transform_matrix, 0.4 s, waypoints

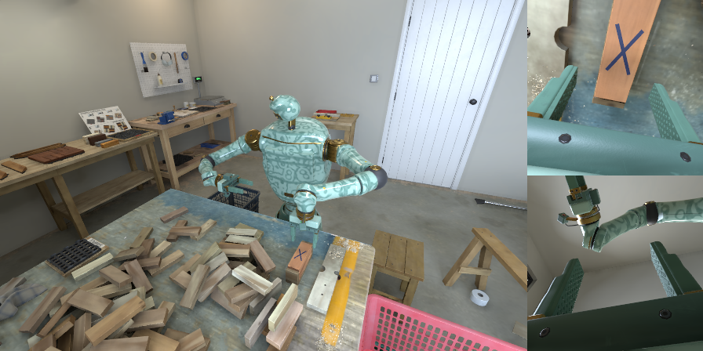R 483 -78 986, 1 100 0, -100 1 0, 72. L 567 236 856, 1 0 -100, 1 -100 0, 77. Base. Camera 1277 468 1511, -78 -44 -44, -47 88 -4
right matrix: 0.002 -1.000 0.006 0.483 -0.002 0.006 1.000 -0.078 -1.000 -0.002 -0.002 0.986; gripper: 0.072
left matrix: 1.000 0.009 0.006 0.567 0.009 -1.000 -0.004 0.236 0.006 0.004 -1.000 0.856; gripper: 0.077
base: 0.000 0.000 0.000

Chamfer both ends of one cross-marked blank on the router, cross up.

right matrix: 0.002 -1.000 0.006 0.483 -0.001 0.006 1.000 -0.078 -1.000 -0.002 -0.001 0.986
left matrix: 1.000 0.002 0.001 0.588 0.002 -1.000 -0.004 0.230 0.001 0.004 -1.000 0.811
